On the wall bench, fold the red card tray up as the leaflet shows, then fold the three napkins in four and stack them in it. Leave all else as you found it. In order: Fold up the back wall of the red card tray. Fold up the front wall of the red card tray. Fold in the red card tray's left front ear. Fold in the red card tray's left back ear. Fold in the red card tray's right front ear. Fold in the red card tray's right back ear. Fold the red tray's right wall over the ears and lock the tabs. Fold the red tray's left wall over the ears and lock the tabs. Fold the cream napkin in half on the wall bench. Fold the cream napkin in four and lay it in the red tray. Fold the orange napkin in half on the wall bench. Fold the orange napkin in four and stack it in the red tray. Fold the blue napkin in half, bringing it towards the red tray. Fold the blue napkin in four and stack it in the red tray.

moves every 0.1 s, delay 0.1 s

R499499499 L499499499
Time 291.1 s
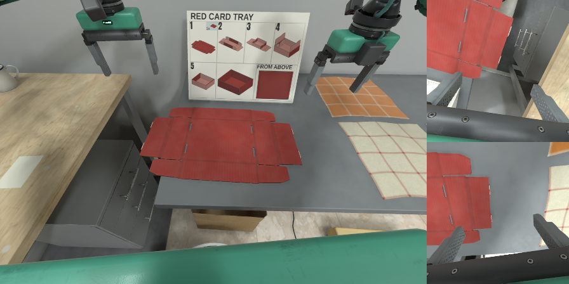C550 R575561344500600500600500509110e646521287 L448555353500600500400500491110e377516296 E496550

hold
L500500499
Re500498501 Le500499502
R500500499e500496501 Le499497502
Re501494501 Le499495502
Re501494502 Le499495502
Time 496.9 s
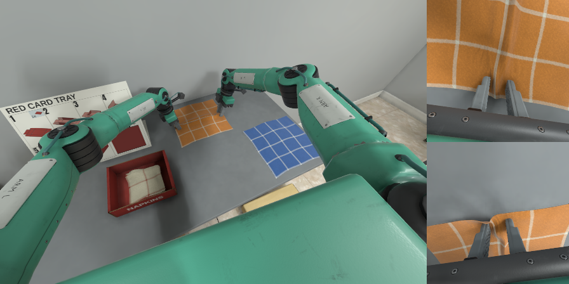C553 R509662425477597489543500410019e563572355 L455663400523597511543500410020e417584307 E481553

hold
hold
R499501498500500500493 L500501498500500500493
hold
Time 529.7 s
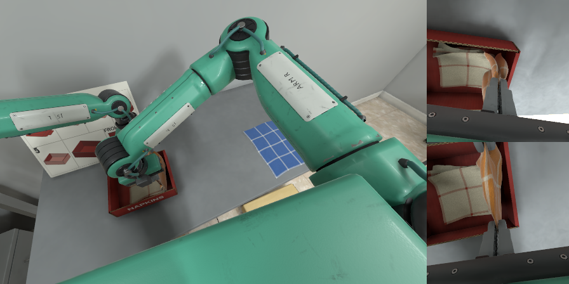C553 R453633314507597523591484539004e519543347 L441633340521597490591484539003e369549282 E481553

Re510530507
Re512543508
Re513545506
Re512547503
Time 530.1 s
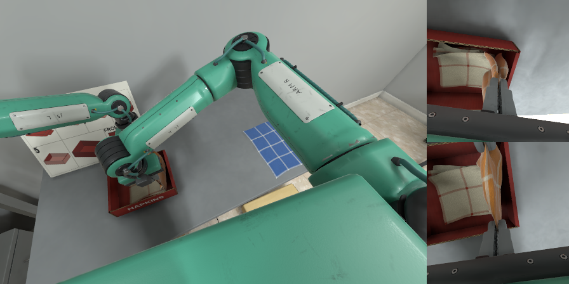C553 R453633314507597522591484539004e524558350 L441633340521597490591484539003e369549282 E481553

Re510546500
Re508545497
Re508545495
R497500497501500498500 L495498499501500498500
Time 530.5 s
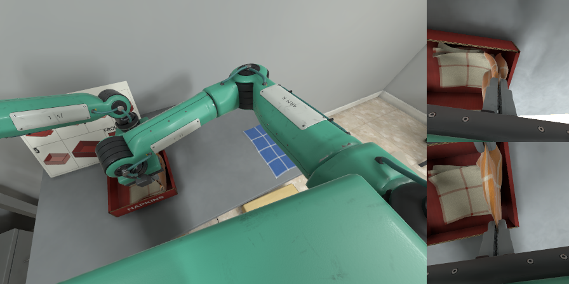C553 R452633314507597522591484539004e526571350 L441633340521597490591484539003e369549282 E481553

R490500494502500496500 L488498496502500496500
R483501490503500494500 L482499493503500494500
R479503489503500493500 L478502491504500493500
R478506489503500493500 L477505492504500493500
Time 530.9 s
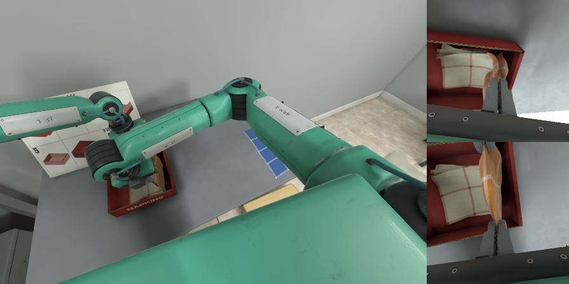C553 R448633312512596525590479539004e520576346 L437633338526596491590479539003e364550276 E481553

R479510489502500493500 L478509492504500494500
R481514489502500494500 L480512492503500495500
R482516490502500496500 L480515493502499495500
R483519491502500496500 L481517493502499495500
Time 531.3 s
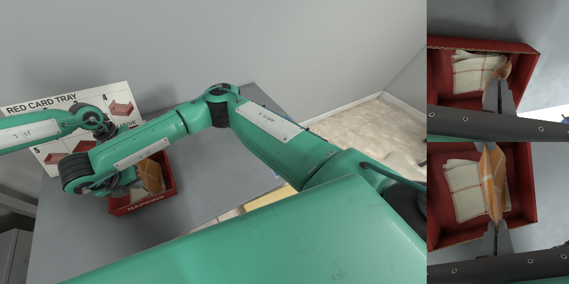C553 R438638308523593528587467537004e504577337 L427638334536593496587468537003e356557264 E481553

R484521491502500496500 L482519494503500496500
R486522492502500496500 L484521494503500496500e494513487
R488523492502500496500 L486522495503500496500e495514488
R490523493501500497500 L489522496502500497500e497513492
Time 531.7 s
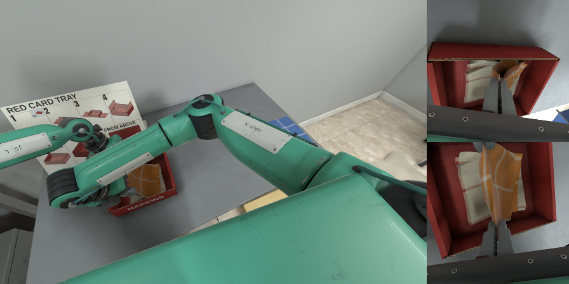C553 R432645305528591531585462536004e498580331 L421645332541591498585462536003e353561259 E481553

R492523494501500498500 L491521497502499498500
R495519496 L494518498
R497516497 L496514499501500499500
R499510497500499500500 L498508500
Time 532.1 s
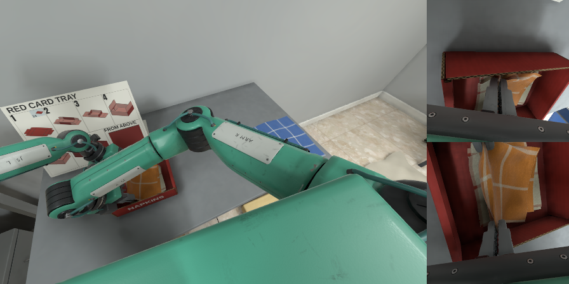C553 R428655303531589532584458535004e492585324 L416655330545589500583458536003e352567255 E481553

hold
R502501499
hold
hold
R502500499500500500510 L500498502501499501509
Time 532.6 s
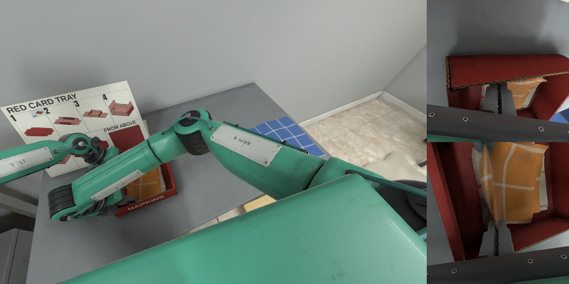C553 R427657303531589533583458536004e492585323 L416657329546589500583458536003e352567255 E481553

R501499499500500500512 L500498502501499501513
R501497499 L500496500
R500494499 L500493498
R497489498500500501500 L497487498500500501500
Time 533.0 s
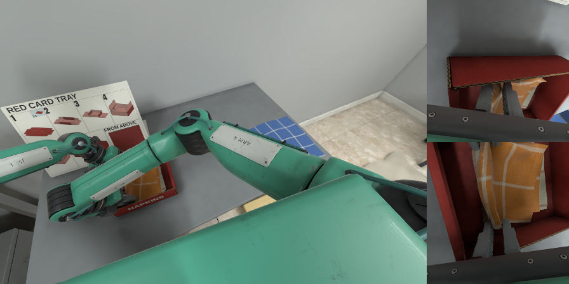C553 R427656303531589533583458536016e491584323 L415655330545589501583458536016e352566255 E481553

R495483497499500502500 L495482497499500502500
R495477498498500504500 L494477496498500504500
R496474498498500506508 L496474497497500506508
R499472499496501509500 L500472499496501509500
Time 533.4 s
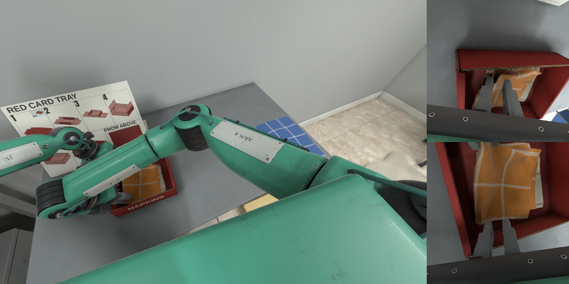C553 R425647302526591531585463537016e492580325 L413647329540592499585463537016e351561253 E481553

R504470501495501512516e521494521 L504470501495501512516
R510470504494500514500 L510469503494500514500
R514472505494500514500 L514471505494500514500
R510481504496500509500 L510482503496500510500e513482522
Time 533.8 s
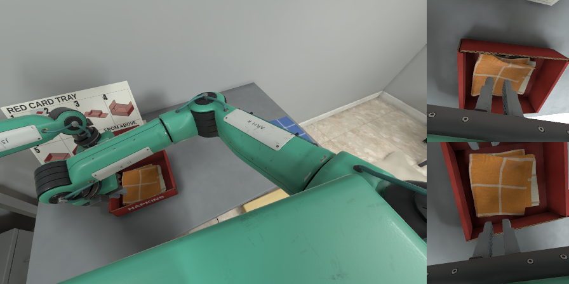C553 R427637303511597524590480539016e500578333 L415636330525596492590480539017e353554259 E481553

L504493500
R500499498500500500500
L499499498
hold
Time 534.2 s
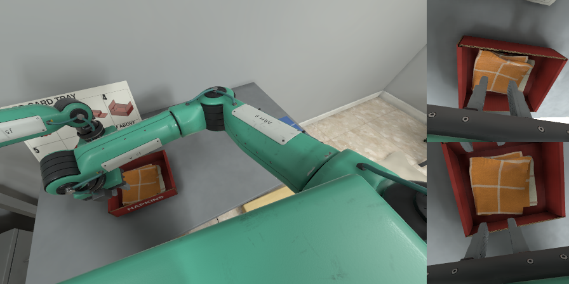C553 R428633303506598521591486539032e505577338 L416633330519598490591486539032e356549264 E481553

hold
hold
hold
R501500499 L502499499
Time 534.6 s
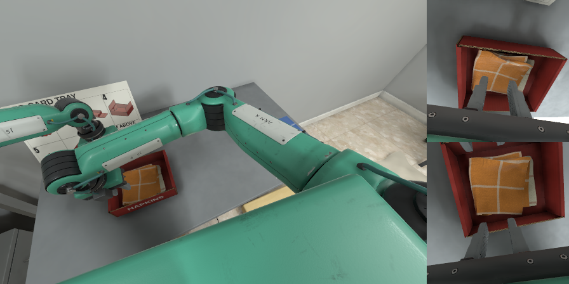C553 R428633303506598521591486539032e505577337 L416633330519598489591486539032e356548264 E481553

R502500499 L503499500
hold
L503499500
hold
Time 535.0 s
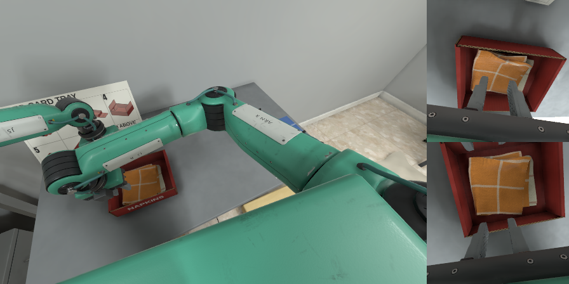C553 R428633303506598521591486539032e505577338 L417633330519598489591486539032e356549264 E481553

hold
B500500497
B500500485
B500500467
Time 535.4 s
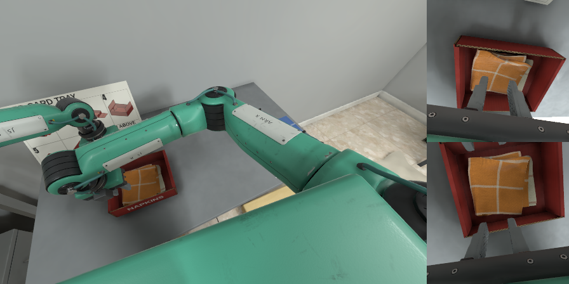C553 R429633303506597521591486539032e506577338 L417633330520598490591486539032e357549265 E481553

B500500451
B500500441
B500500439
B500500444
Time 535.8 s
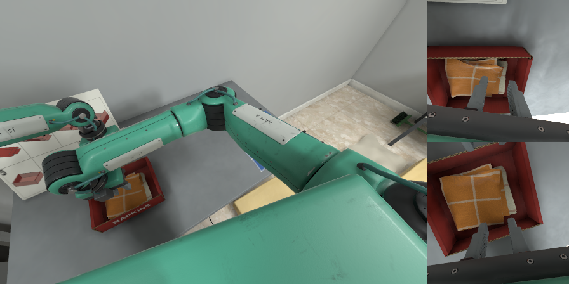C553 R429633303506598521591486539032e503577337 L417633330519598489591486539032e355549261 E481553

B500500456
B500500474
hold
hold
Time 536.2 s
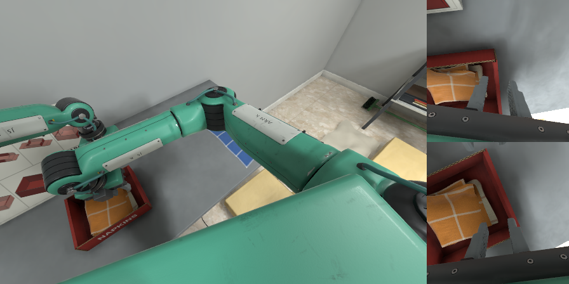C553 R428633303506598521591486539032e504577337 L417633330519598489591486539032e356548263 E481553

hold
hold
hold
hold
